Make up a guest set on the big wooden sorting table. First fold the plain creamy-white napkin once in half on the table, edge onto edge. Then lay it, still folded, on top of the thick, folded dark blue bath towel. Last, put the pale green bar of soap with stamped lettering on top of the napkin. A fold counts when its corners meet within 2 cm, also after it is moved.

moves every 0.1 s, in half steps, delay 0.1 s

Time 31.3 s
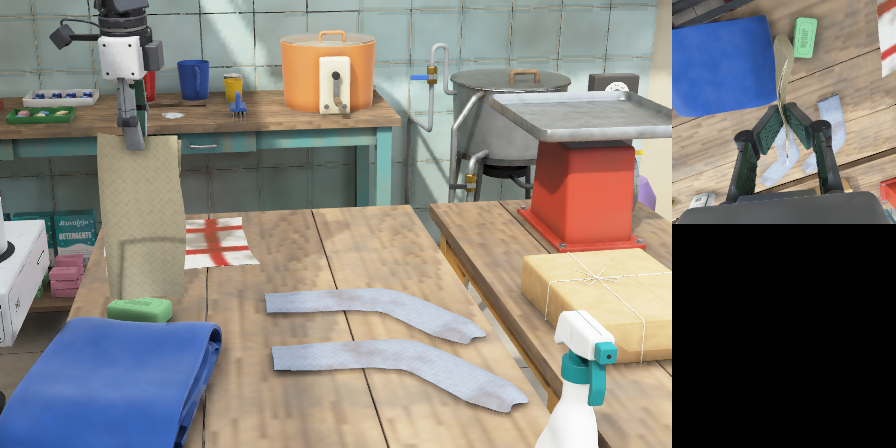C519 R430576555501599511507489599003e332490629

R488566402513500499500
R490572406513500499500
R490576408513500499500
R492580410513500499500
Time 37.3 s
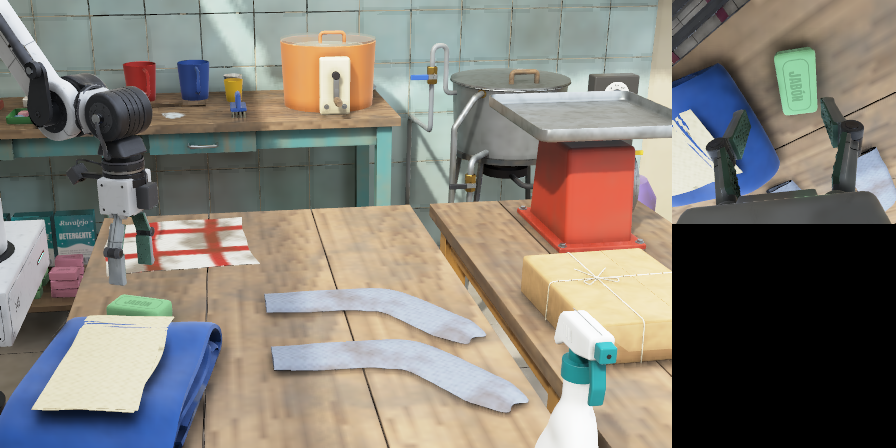C519 R420633577500600499529501596078e342491623

R498522516
hold
hold
hold
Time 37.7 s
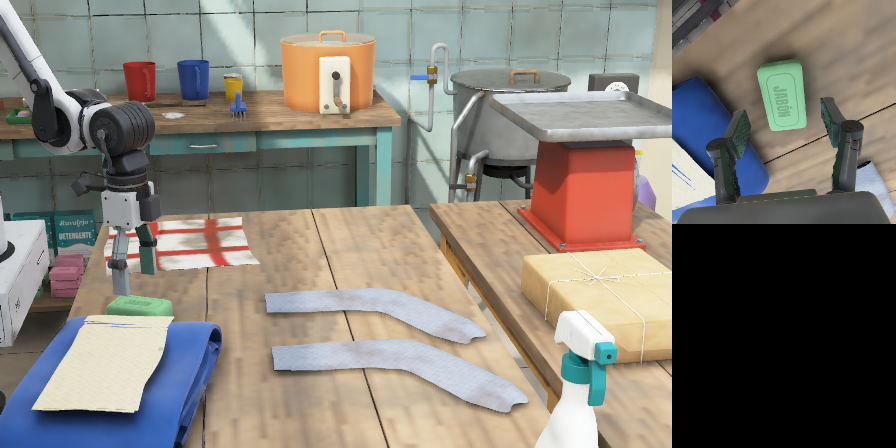C519 R420638581500600500529500596078e346492622

hold
hold
R503516500500502500500
R506534499500504500500
R506550499
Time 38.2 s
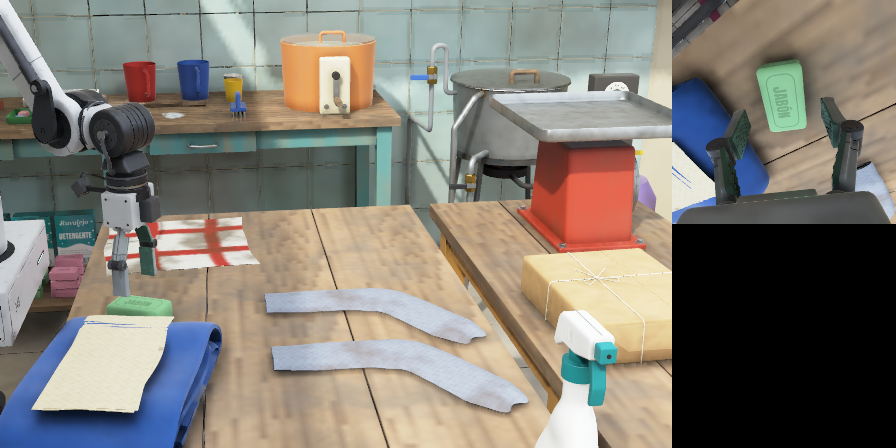C519 R420639581500600500529500596078e346492622

R504558498
R501556498
R501552498
R500536500
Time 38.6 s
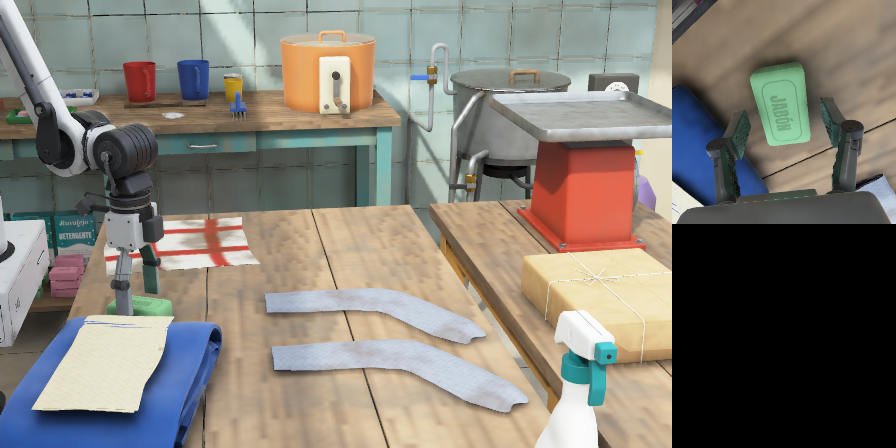C519 R421648581500600500530500595078e355494617

hold
hold
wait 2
R500500500500500500462
hold
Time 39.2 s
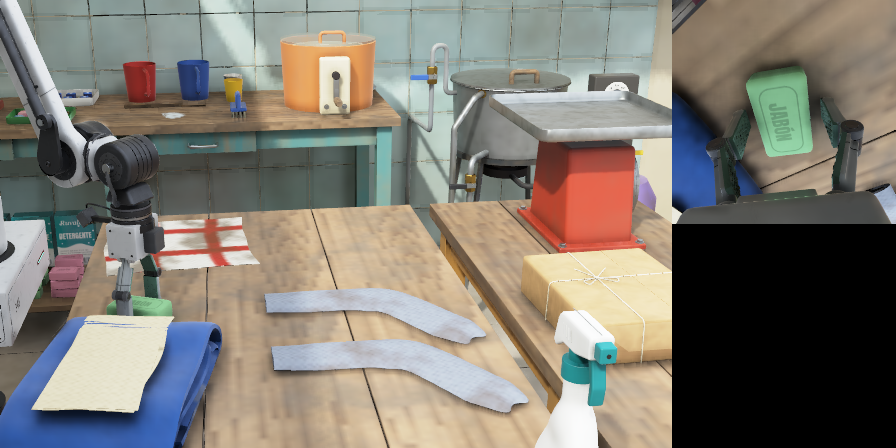C519 R421651581500600500530500595078e360496614

hold
hold
hold
hold
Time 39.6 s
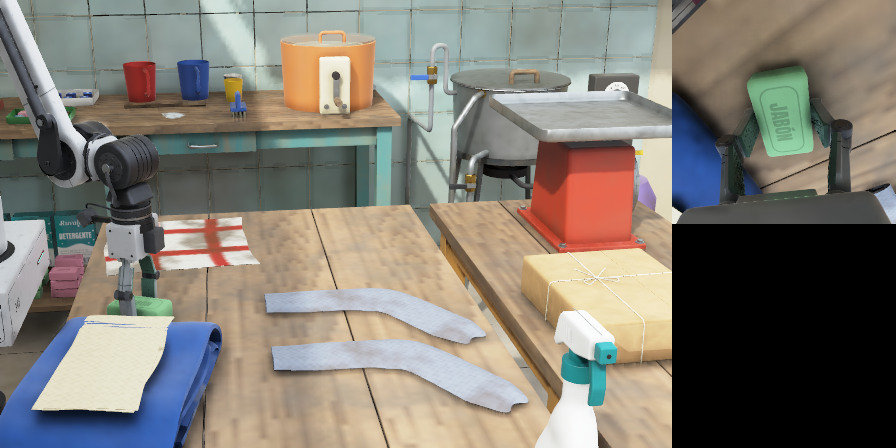C519 R421651581500600500530500595055e360496614

hold
hold
R501476496
R502450491
R501412486
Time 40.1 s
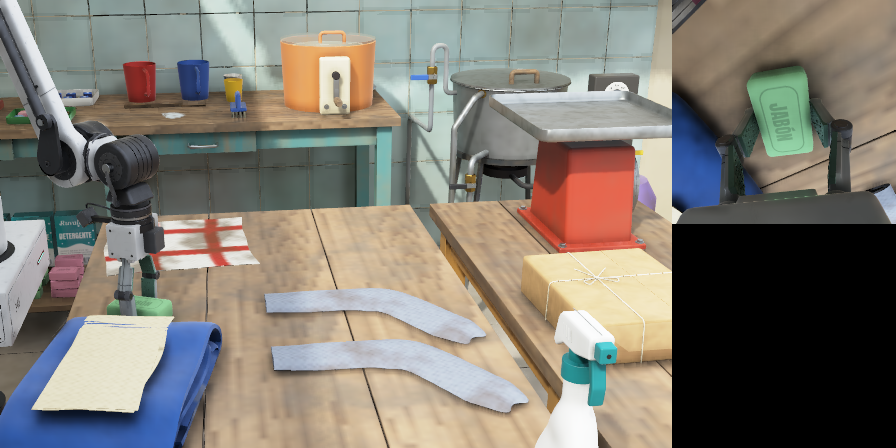C519 R421651581500600500530500595054e359496614

R501386478
R503374462500502500500
R505376446500508500500
R506400430500530500500
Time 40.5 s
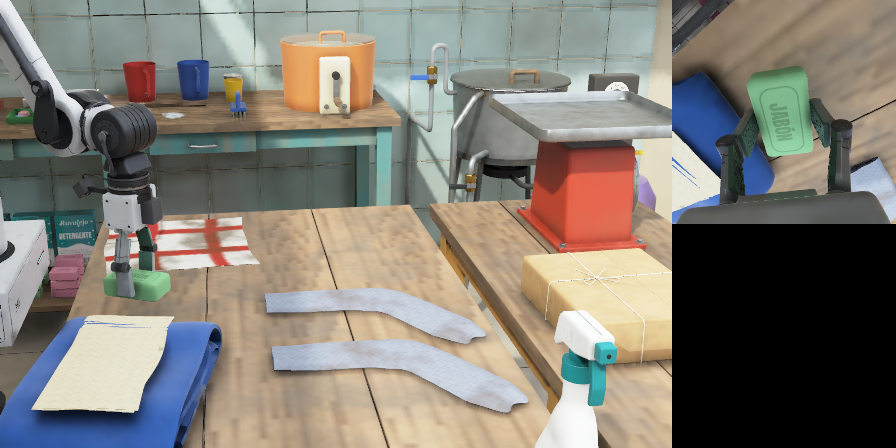C519 R421636578500600500531500595054e345492622

R508428422500554500500
R508456412498572499500
R508476404497580500500
R510488395497584500500
